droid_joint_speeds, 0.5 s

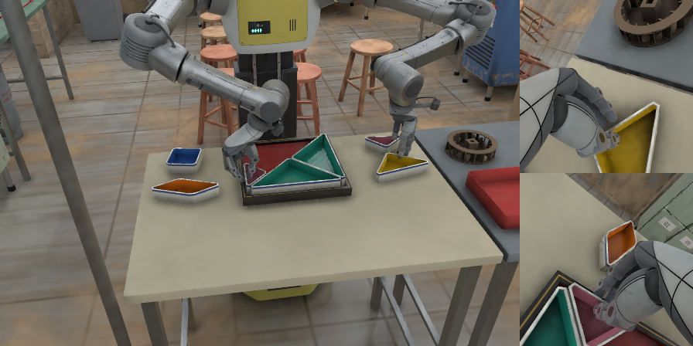R joints 80 38 -95 95 -103 96 -12, 520 -148 48, 0 10 -100, -4 -99 -10, 4, tips 16 37 134, 26 56 135, 6 57 135, -11 47 60. L joints 48 65 -67 125 80 -97 -145, 481 311 43, 25 -17 -95, 79 -54 30, 15, tips 16 -35 134, 25 -65 136, 7 -67 135, -11 -43 71. Torso joints 740. Base. Camera 1535 -212 746, -82 9 -56, 13 99 -4

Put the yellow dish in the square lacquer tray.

[0.07, 0.21, 0.13, 0.21, 0.26, 0.13, 0.31, 0.67, -0.004, -0.026, 0.001, 0.000, 0.032, 0.000, 0.000, 0.030, 0.000, 0.000, -0.005, 0.019, -0.03, -0.03, -0.03, -0.03, -0.05, 0.02, -0.01, 0.99, 0.001, -0.009, -0.001, 0.000, 0.017, 0.000, 0.000, 0.016, 0.000, 0.000, 0.000, 0.000, 0.000, 0.000, 0.000, 0.000]
